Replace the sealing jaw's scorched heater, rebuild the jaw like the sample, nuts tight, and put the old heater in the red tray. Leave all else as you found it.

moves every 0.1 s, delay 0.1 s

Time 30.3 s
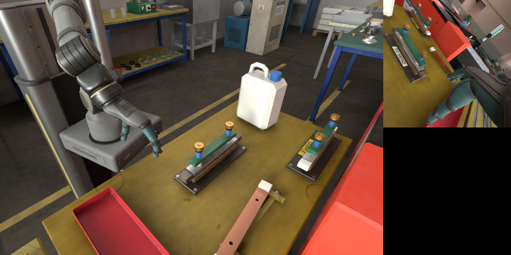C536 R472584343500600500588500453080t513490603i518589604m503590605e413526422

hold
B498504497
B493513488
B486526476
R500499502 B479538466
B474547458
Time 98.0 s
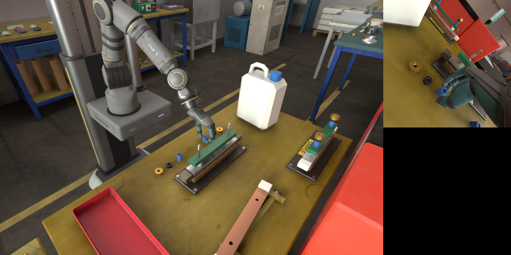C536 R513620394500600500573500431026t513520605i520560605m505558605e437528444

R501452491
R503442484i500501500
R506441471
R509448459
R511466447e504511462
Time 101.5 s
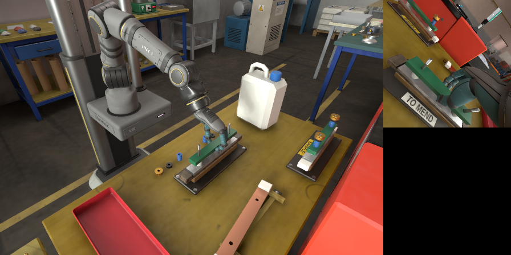C536 R518605368500600500573500431019t513524604i521556605m506556605e438534429

R500498500
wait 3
R500498500
R499496500
R499494499
R499492499
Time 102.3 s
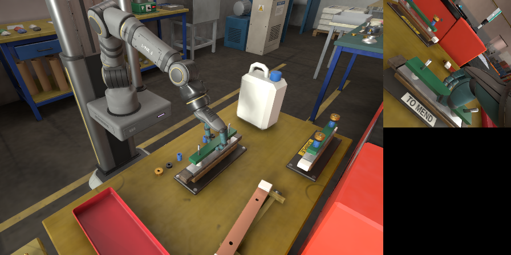C536 R518604368500600500573500431019t513524604i521556605m506556605e438534429

R500491500
R500491500
R500491500
R500492500
R500492500
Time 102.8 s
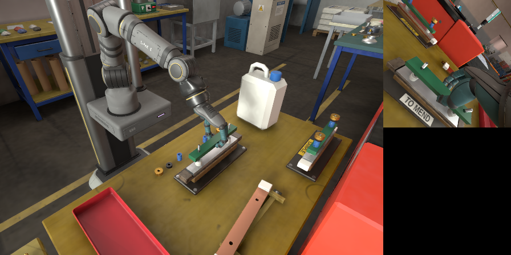C536 R518601368500600500573500431019t513524604i521556605m506556605e437533430

R500492500
R500492500
R500492499
R500492499
R500491499
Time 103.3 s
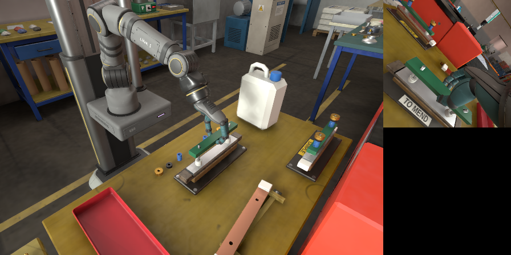C536 R518598368500600500573500431019t513524604i521556605m506556605e437533430

R500492500
R500494500
hold
hold
hold
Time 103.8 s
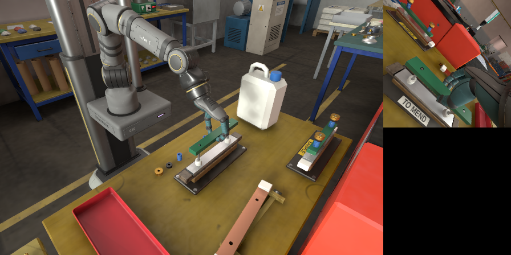C536 R518596368500600500573500431019t513524604i521556605m506556605e437532431

R499489500
R499480500
R499476504
R499480512
R498492529t504525490
R496503546
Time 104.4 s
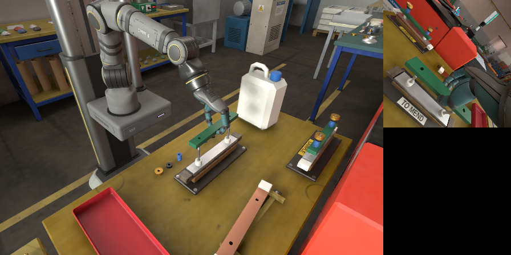C536 R518590369500600500573500431019t513524604i521556605m506556605e436531433

R495514558
R494522563
R494528563
R494532562
R495536559
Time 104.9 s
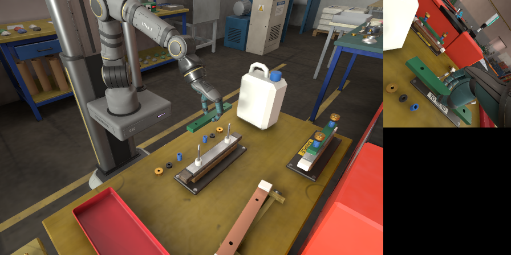C536 R516595392500600500573499431019t514524604i521556605m506556605e433526451

R495541554
R496546544500501500500
R497548532
R499542519
R500532510
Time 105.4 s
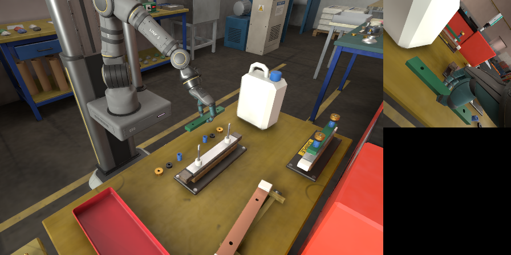C536 R514613413500600499572499431019t514524604i521556605m506556605e433525458

R501520503
R501511500
R500504499
hold
hold
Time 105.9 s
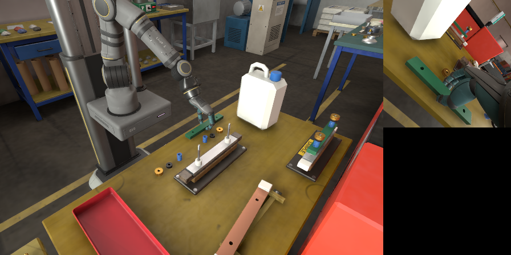C536 R514622416500600499572499431019t514524604i521556605m506556605e435526451

hold
Rt501513496i499492498m499494498
Rt500499500i500499500m500499500
Ri500501500m500501500
Rt500499500i500502500m500502500
Rt500499500i500503500m500502500
Rt500497500i500503500m500503500
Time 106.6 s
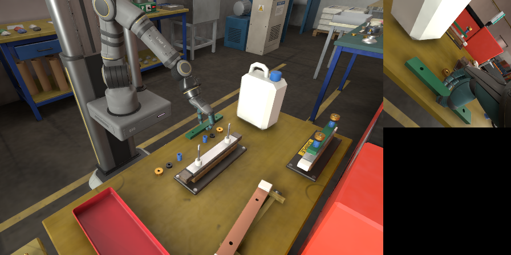C536 R514622416500600500572499431023t513522604i521557605m506558605e435526451

R500499499t500492500i500507500m500506500
R500497499t500491500i499507500m500507500
R499485499t499492500i499506500m500504500
R499470498t499498500i499501500m500501500
R499455496t500501500i500498500m500498500
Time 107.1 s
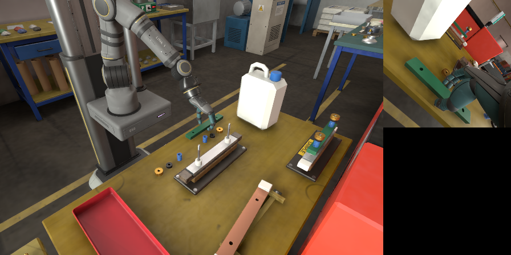C536 R514621416500600500572500431038t513514604i520565605m506565605e435526452

R500445494501500500500t500502500
R500438489502499499500
R499434482
R497435472502499498500
R495439462
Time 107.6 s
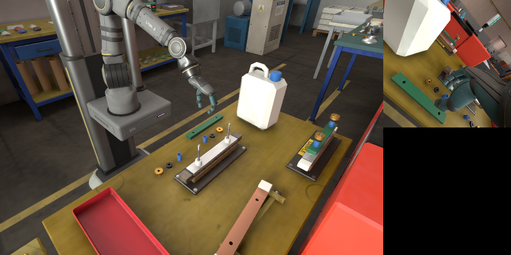C536 R514599412501600500572500430035t513515604i520563605m506563605e429525466

R493447452
R492455443501500499500
R491466436
R491475432501500499500
R490488429501500499500
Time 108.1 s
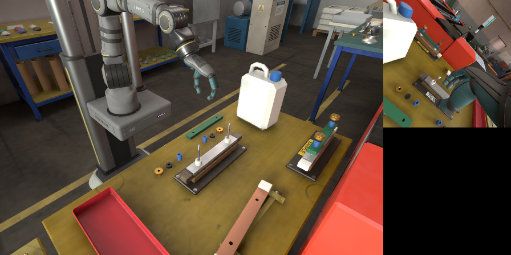C536 R511577393503600502572500431035t513515604i520563605m506563605e430525459

R490500428501500499500
R491517432501500499500
R492533439501500499500
R494548453
R495560468500500499500
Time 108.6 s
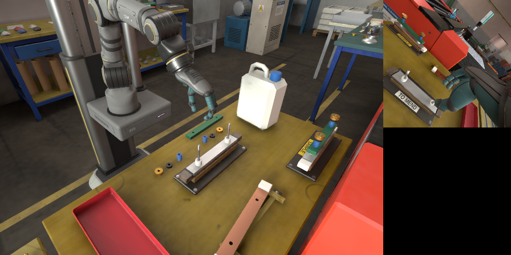C536 R508578364503600504572501431035t513515604i520563605m506563605e435529438

R497565483500500499500
R499565493
R500554498
R500540500
R500524500
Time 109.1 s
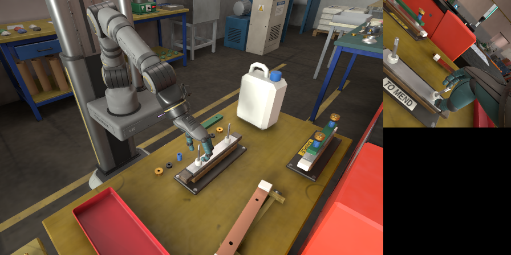C536 R506603356504600505573500431035t513515604i520563605m506563605e437534428

hold
hold
hold
hold
Rt500503500i500496500m500496500
Rt500504500i500494500m500495500
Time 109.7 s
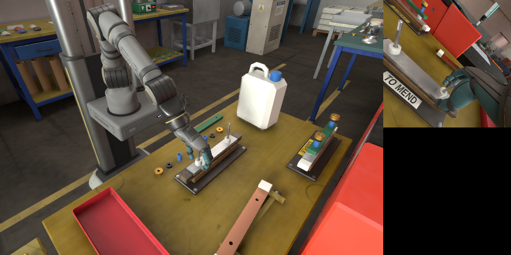C536 R506610356504600505572500431035t513515604i520563605m506563605e437535426

Rt500504500m500495500
Rt500504500i500494500m500495500
Rt500504500i500494500m500495500
Ri500494500m500495500
Rt500504500i500494500m500495500
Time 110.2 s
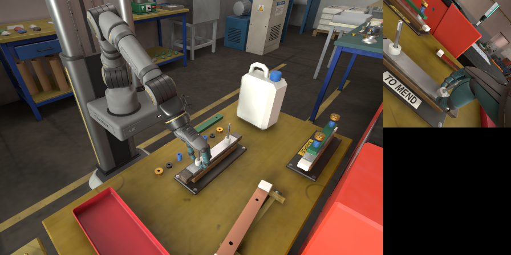C536 R506610356504600505572500431021t513521604i520554606m506555605e437535426

Rt500504500i500494500m500495500
Rt500504500m500495500
Rt500499500i499499499m500495500
Ri499500499m500494500
Rt500506499i499494499m500498499
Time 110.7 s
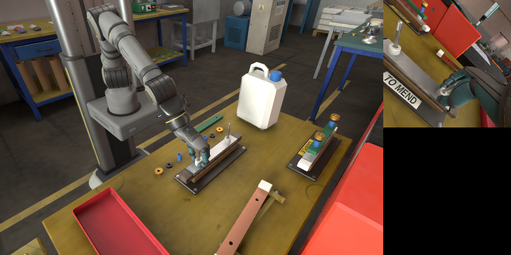C536 R507609356505600505572500431014t513523605i520551606m506549606e437535426

Rt501512497i499491498m499496497
Rt501517495i498488497m499494496
R500497500t501513496i498490496
R500487500t501511497i498491497m500496498
R499474500t502510497
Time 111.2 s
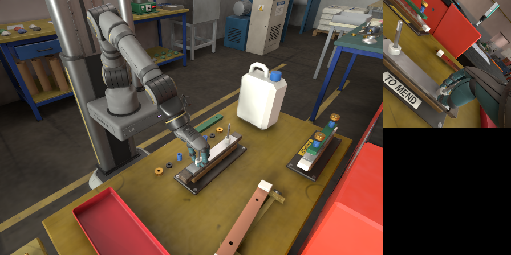C536 R507609356504600505572500431010t512525604i521549606m505547605e437535426

R499457500
R499448500
R499450501
R498462505
R494483517
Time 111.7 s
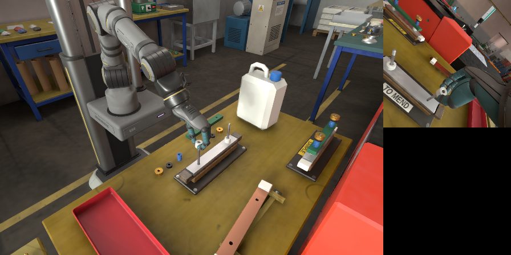C536 R506592356505600505572500431011t512525604i521550606m505548605e436533430

R490504530
R486524540
R485538544
R485547543t503511497i498491496m500497499
R487553537
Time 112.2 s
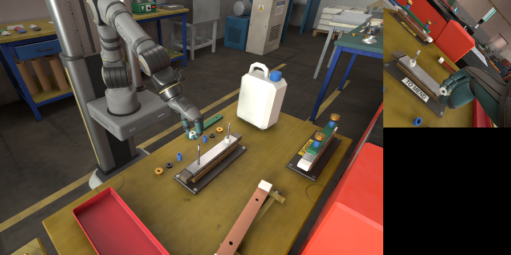C536 R502597369505600504573500431011t512525604i521549606m505547605e433528441

R490555528
R493553518
R497542509
R499530504
R500517501
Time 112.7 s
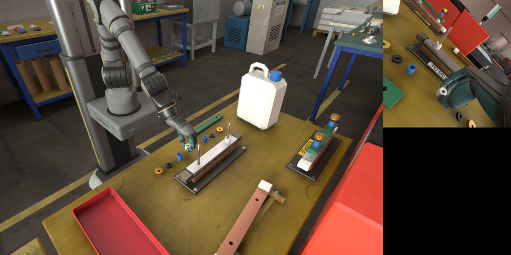C536 R498617379505600505572500431011t513524604i521549606m505547605e432528442

R500509500
hold
hold
R500500499
Ri497490497m500498499
hold
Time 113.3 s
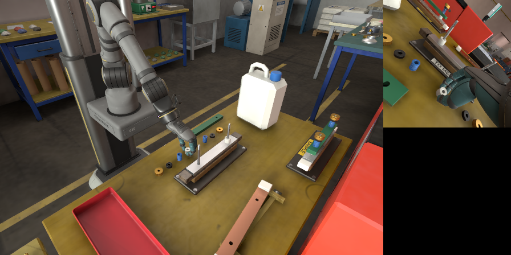C536 R498622379504600505572500431011t513524604i521549606m505547605e433528440

Rt503510497i497491497
Rt501505499i499496499m500499500
R500501500t499500500i501500500m499500500
Rt500499500i501501500m500501500
Rt500499500i501502500m500502500
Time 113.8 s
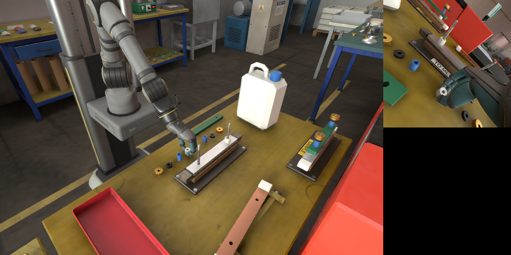C536 R498622379505600505572500431012t513523604i520550606m505548605e433528439

R500500499t500498500i500502499m500503500
Rt500496500i500504499m500504500
R500498499t500492500i500511499m500511500
Rt500494500i499509500m500510500
R500490500t500498500m500508500
